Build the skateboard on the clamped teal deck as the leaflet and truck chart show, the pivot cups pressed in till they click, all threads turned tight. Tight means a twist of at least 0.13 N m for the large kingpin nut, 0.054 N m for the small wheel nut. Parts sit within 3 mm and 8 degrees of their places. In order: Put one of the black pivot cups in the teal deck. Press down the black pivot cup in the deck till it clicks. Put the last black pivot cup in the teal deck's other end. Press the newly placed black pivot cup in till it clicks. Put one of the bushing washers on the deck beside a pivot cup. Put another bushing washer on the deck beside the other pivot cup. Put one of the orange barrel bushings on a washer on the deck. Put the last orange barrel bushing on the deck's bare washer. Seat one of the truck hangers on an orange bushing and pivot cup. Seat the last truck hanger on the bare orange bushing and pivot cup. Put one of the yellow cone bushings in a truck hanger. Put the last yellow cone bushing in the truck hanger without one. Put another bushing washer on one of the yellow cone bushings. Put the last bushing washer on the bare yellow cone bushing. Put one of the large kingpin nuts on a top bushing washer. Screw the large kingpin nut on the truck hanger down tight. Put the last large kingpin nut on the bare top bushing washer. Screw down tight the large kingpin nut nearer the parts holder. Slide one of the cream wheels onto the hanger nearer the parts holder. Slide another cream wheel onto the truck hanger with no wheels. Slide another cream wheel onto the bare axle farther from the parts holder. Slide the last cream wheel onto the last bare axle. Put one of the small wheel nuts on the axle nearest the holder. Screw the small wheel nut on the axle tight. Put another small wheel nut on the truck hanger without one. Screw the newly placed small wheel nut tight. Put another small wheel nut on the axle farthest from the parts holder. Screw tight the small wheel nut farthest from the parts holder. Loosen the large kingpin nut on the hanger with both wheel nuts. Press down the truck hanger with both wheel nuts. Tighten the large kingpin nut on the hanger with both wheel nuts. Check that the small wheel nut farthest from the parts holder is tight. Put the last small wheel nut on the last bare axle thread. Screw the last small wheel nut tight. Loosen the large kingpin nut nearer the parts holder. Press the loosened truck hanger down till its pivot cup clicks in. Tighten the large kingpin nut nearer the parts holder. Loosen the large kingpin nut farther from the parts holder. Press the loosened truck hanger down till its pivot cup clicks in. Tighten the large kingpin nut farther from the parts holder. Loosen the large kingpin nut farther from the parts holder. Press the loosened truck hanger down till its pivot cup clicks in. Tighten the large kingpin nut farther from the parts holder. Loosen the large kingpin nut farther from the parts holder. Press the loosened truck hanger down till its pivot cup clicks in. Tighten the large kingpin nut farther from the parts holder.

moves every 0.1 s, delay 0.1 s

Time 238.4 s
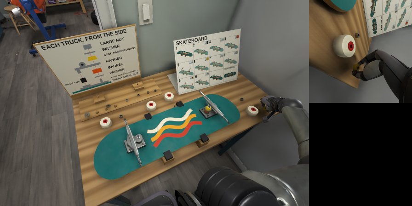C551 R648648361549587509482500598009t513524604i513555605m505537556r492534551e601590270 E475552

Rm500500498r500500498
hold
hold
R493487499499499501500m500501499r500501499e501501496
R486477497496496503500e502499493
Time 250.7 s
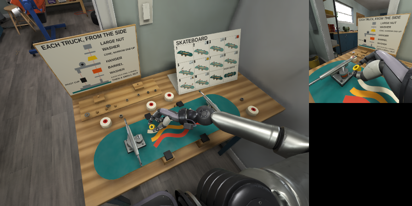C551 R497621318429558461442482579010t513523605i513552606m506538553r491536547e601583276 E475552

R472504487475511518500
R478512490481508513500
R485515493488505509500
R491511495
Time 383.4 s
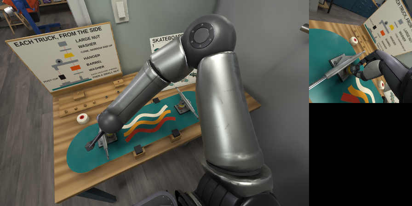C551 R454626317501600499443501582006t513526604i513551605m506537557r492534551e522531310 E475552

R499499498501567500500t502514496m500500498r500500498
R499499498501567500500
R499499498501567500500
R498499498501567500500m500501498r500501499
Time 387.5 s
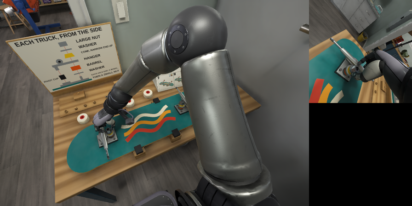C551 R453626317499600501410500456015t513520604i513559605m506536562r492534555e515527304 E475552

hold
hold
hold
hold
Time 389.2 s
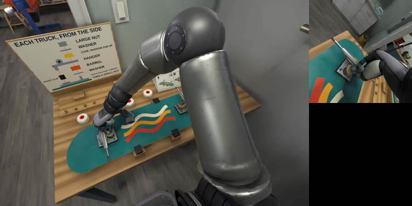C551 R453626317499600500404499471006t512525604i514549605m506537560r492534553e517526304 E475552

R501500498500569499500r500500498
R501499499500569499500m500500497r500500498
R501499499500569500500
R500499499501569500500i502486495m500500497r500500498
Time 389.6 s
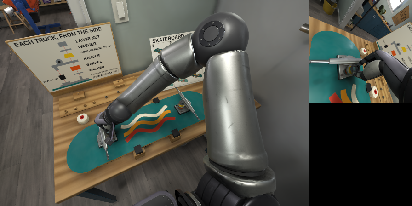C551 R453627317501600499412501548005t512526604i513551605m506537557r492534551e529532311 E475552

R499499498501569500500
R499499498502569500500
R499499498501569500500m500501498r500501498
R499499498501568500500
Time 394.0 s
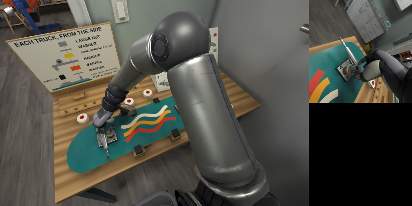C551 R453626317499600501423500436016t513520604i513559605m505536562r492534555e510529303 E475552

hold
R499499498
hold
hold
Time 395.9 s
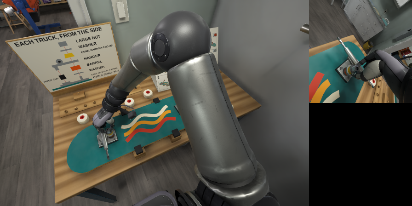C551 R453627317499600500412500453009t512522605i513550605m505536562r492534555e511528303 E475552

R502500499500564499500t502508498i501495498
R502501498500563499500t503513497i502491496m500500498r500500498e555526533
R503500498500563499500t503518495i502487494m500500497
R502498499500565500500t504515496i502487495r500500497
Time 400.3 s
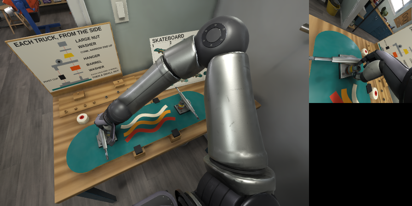C551 R454627316502600500404502527015t513520604i513559605m505536562r492534555e530532311 E475552

R497496502500440502500e447485472
R501498500500435500500
R502499499500433499500
R502500499499444498500
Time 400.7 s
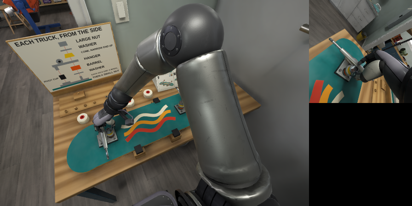C551 R453626317499600501409499458015t513520604i513559605m505536562r492534555e514525302 E475552

R501500499499465498500
R501500498499484499500
hold
hold
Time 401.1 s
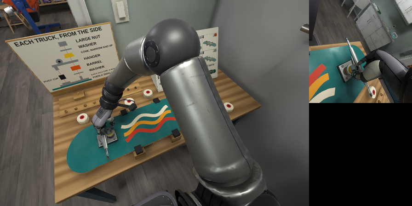C551 R454626317500600500433500426015t513520604i513559605m505536562r492534555e508530303 E475552

hold
R499500499500501500500t500503500i500497500
R500500499500502500500t500504500i500496500
R500500499
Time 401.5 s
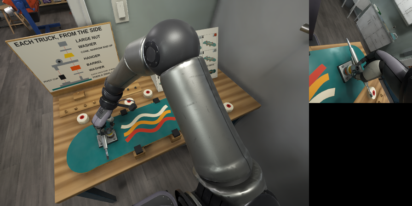C551 R454626317500600500433500426013t513521604i513558605m505536562r492534555e508531303 E475552

R500500499500502500500t500504500i500496500
R500499499500502500500i500496500
R500499499500505500500t500499500
R500499499501516500500i500496500e504492496
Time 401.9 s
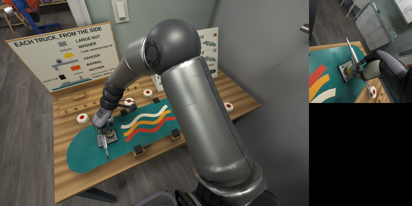C551 R454627317500600500431500427008t513524604i513553605m505536563r492534555e508531303 E475552

R500500499501528500500i500496500
R500500500501539500500i500496500
R500500500500545500500t501506499i501495499
R500499500500548500500t502518495i503485494m500500498r500500498
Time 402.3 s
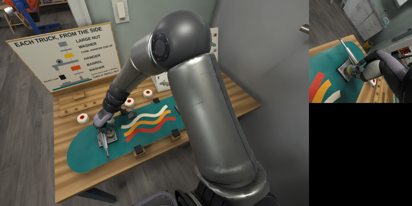C551 R454627317500600500412500453009t512522604i513551606m505536563r492534555e511528303 E475552

R500499500500549500500t503527490i505477488m500500497
R500500499500549500500t503530487i505473485r500500497
R501500498500549499500i505475486m500500497
R502499499500549499500t505531486i505475486m500500497r500500498
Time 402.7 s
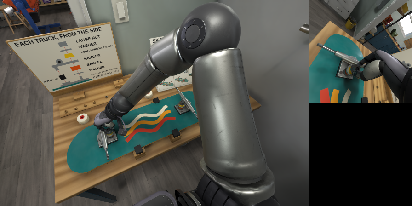C551 R453627317500600500400500507005t511525604i514548604m505536560r492534553e522526305 E475552

R502499500500550500500r500500498
R501499500501550500500t508528487i506473485m500500497r500500498
R500499500501550501500e486514507
R500499499501549500500t507528488i505473486m500500497r500500498
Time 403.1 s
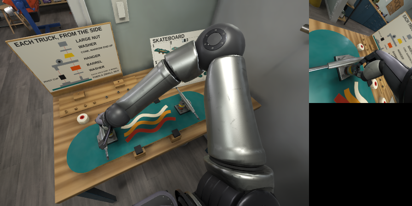C551 R454627317501600500420501560004t511526604i514550605m505537557r492534551e532536314 E475552

R500499499501549500500
R500499498501549500500
R500499498501549500500t503528488i506472485m500501498r500501498
R499499498501549500500e463508494
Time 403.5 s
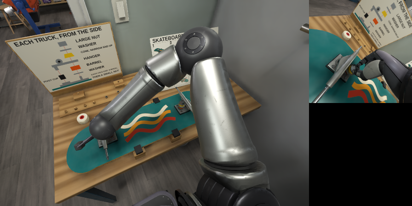C551 R454627317500600500465501594004t515527604i513550605m505537554r492534549e522538314 E475552

R499499498501549500500
R499499498501550500500
R499499498500550500500t502527487r500501499
R499499498500549500500t502525489i505474487
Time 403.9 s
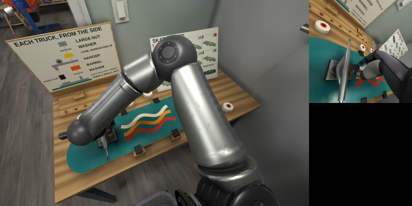C551 R454627317500600500521500598005t514527604i513550605m506538553r492535548e511541312 E475552

R499499498500549500500t502527487i506472484r500501499
R499499498501549500500
R499499498501549500500
R499499498500549500500
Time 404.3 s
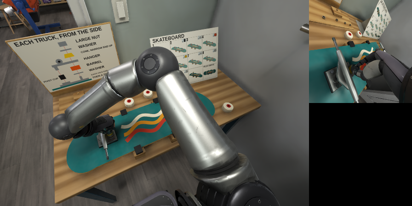C551 R454627317500600500571500571005t513527604i513550605m506538553r491536547e502546310 E475552

R499499498500549500500
R499499498500549500500i506472485
R499499499500549500500
R499499499500549500500
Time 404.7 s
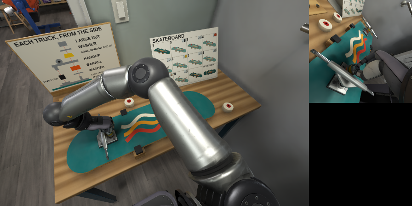C551 R454627316500600500598500521005t513527604i513550605m506538553r491536547e498551309 E475552

R499499499500546500500
R499499499500533500500
hold
hold
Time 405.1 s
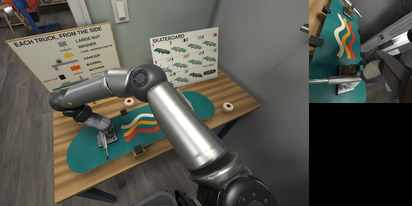C551 R454627317500600499597499474005t513527604i513550605m506538553r491536547e497556311 E475552

hold
hold
R499498498501495501500t502521492i504478490
R498498498501491501500t500507498i501492498
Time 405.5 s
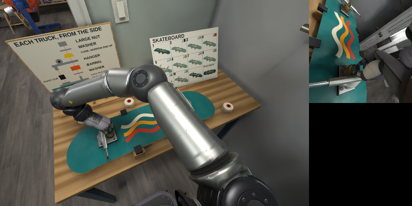C551 R454627317501600499596499471005t513527604i513550605m506538553r491536547e498557311 E475552

R498498498501487501500t500499500i500501500
R499499499500485500500t499498500i499502500
R499499499500485500500t500496500i500502499
R500499499500482500500t500495500i500503500
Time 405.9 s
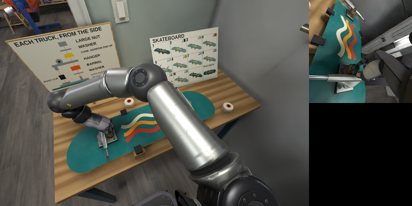C551 R454627316500600500599500485008t513525604i513554606m506538553r491536547e497556311 E475552

R500499500500467500500t500495500i500505499m500499504r500499504
R500499500500450500500i500505500m500499503
R500499500500437500500i500503500m500499506r500499504
R500499499500432500500m500500505r500499505
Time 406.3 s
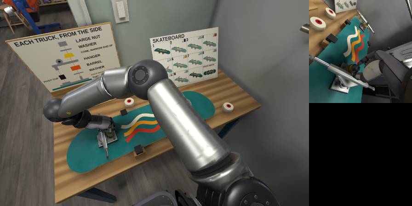C551 R454627317500600499597500525015t513521604i513558605m506537556r492535550e498553310 E475552

R500499499500430500500m500500505
R500499499500430500500m500500504r500499504
R500499499500430500500m500500502
R500499499500430500500
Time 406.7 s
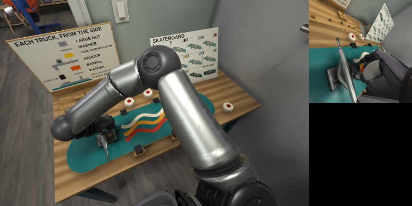C551 R454627317500600499550500587015t513520604i513559605m506536561r492534555e504545310 E475552

R500499499500430500500
R500499498500434500500
R501499498501453500500m500500501
R501499498501474500500
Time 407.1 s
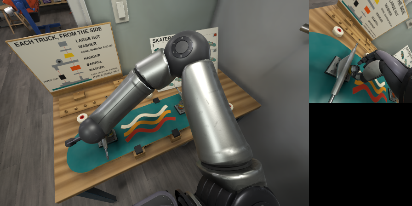C551 R454627317500600500474501596015t513520604i513559605m506536562r492534555e517539313 E475552

hold
hold
hold
hold
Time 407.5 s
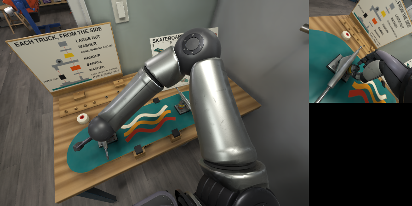C551 R454626317500600501460500592015t513520604i513559605m506536563r492534555e522538314 E475552

hold
hold
R500500500
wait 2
R500500500500501500500t500504501i500495500
R499501501
R499501501500502500500i500495500
R499501500500502500500t500505500i500495500
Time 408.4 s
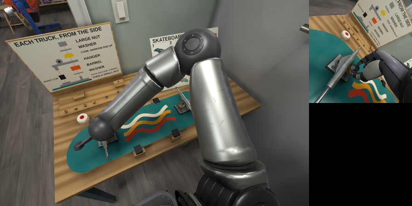C551 R454627317500600500461500592012t513522605i513556605m506536563r492534555e522539314 E475552

R500500499500502500500t499506500i500495500
R500499499500504500500t499501500i500495500
R500499500500513500500t500502499i500497500
R500500500500523500500t501513496i502488496m500500499r500500499
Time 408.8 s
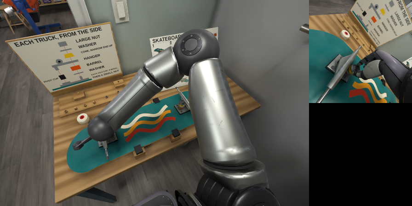C551 R454627317500600500463500593007t513525605i513552606m506536563r492534555e521539314 E475552

R500500500500532500500t503525490i504478490m500500497r500500498
R500500499500535500500t504533484i506472484
R500499499500527500500t505532485i505473485m500500497r500500498
Rt507532485i505473485m500500497r500500498
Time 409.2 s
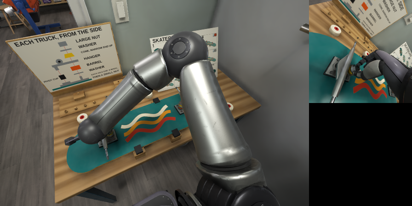C551 R454627317500600500493500600004t510526604i514549605m506536560r492534554e515540313 E475552

Rr500500498
Rt510532485m500500497r500500498
hold
Rm500500497r500500498
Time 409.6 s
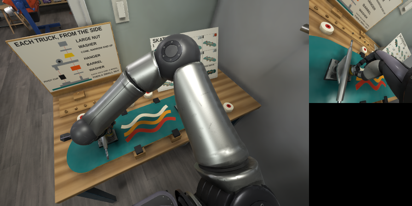C551 R454627317500600500506500600004t508526604i514549605m506536557r492534551e512540312 E475552

R501499499500503500500
R501499499500509500500
R500499499500514500500t511532485m500501498r500501498
R500499499500517500500
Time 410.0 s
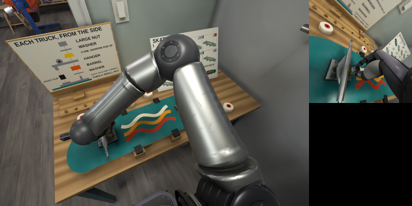C551 R454627317500600500509500600004t509526604i514549605m506536555r492534550e512540312 E475552

R500499499500515500500
hold
Rt512532484i506474486r500501499
hold
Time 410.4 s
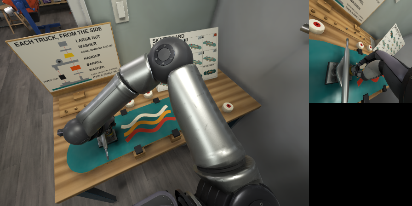C551 R454627317500600500526501597005t509526604i514549605m506538553r492535548e509542311 E475552

hold
R500499499501507500500
R500499499500513500500
R500499499500518500500
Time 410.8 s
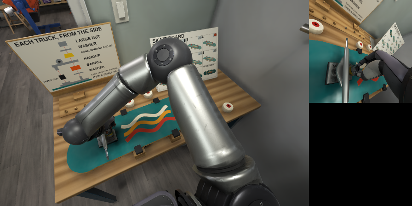C551 R454627317500600500528500596005t510526604i513549605m506538553r492536547e508542311 E475552

R500499499500518500500
R500499499500513499500
hold
R500499499500503500500t513532484r500501500
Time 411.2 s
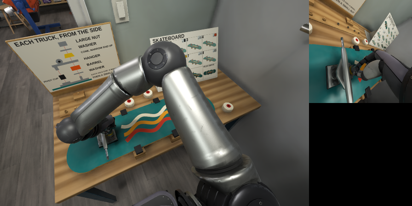C551 R454627317500600500545500589005t510526604i513549605m506538553r492536547e505543310 E475552

hold
hold
hold
R499499499500507500500
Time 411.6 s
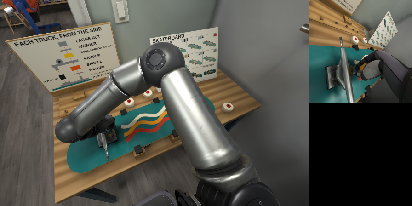C551 R454627317500600500547500588005t511526604i513549605m506538553r492537547e505543310 E475552

R499499499500514500500
R499499499500520500500
R500499499500521500500
R499499500500515500500
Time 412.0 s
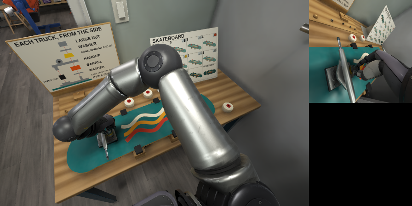C551 R454627317500600500557500582005t512526604i513549605m506538553r492537547e503545310 E475552

R499499500500509500500
hold
hold
hold
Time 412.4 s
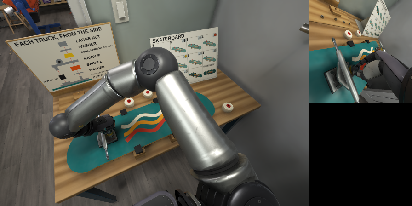C551 R454627317500600499568500574005t511526604i513550605m506538553r492537547e502546310 E475552

R499499500501508500500
R499499500501516500500
R499499500500523500500
R499499500500524500500t514533484i506474487
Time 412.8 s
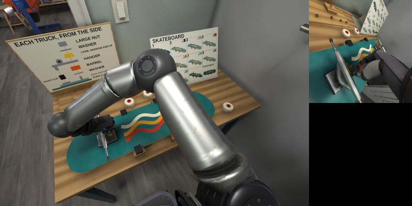C551 R454627317500600500575500567005t510526604i513550605m506538553r492537547e501547310 E475552

R500499499500517500500
hold
R500499499500504500500
Rt518533483
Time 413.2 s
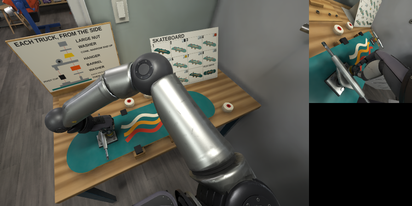C551 R454627317500600500585500553005t508527604i513550605m506538553r492537547e500549309 E475552

hold
hold
R499499499500504500500
R499499499500507500500
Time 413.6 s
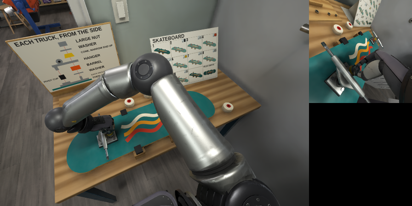C551 R454627317500600500586500552005t508526604i513550605m506538553r492537547e500549310 E475552

R499499499500510500500
R499499499500511500500
hold
R500499499500505500500
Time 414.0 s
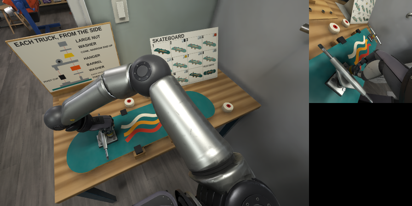C551 R454627317500600500590500543005t508527604i513550605m506538553r492537547e499550309 E475552

hold
hold
hold
R499499499500505500500
R499499499500508500500
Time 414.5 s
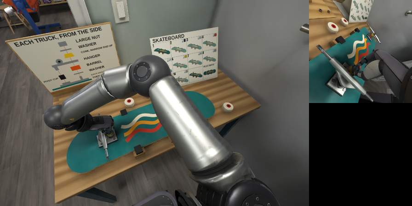C551 R454627317500600500591500541005t508527604i513550605m506538553r492537547e499550309 E475552

R499499499500511500500
R499499499500511500500
hold
R499499499500505500500
